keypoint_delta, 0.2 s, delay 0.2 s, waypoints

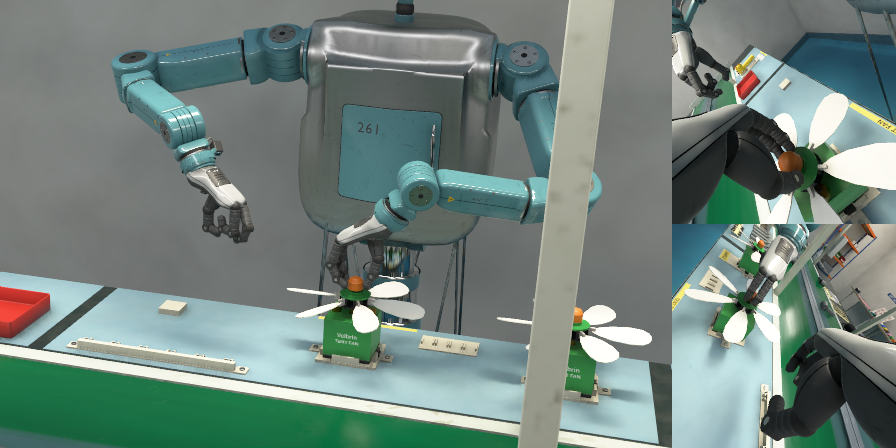R -171 608 1729, 0 100 -1, 75 0 -67, 22, tips 16 21 107, 17 73 107, 7 43 74. L 67 664 1707, 1 100 -1, 96 -1 -28, 24, tips 15 -27 124, 24 -67 125, 6 -67 125. Base. Camera 810, 1 31 95, 100 -5 0

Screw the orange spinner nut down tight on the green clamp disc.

R500500500496500502503500496t500500500i500500500m500500500 L500500499490500537508499468t500499500i500500500m500501500 B499500500
